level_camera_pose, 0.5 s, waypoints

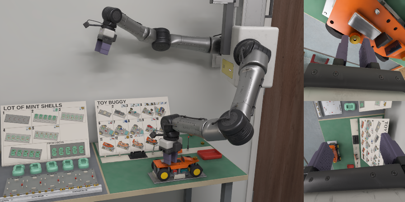R -236 163 1558, -29 95 -12, -37 0 93, 94. L 94 617 1332, 0 100 0, 76 0 65, 25. Base. Camera 1496, 1 25 97, 100 -2 0
R441541640471595488463500593094 L524654583500600500576500565025 B500500500

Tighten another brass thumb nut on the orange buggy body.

R441541639 L525657582
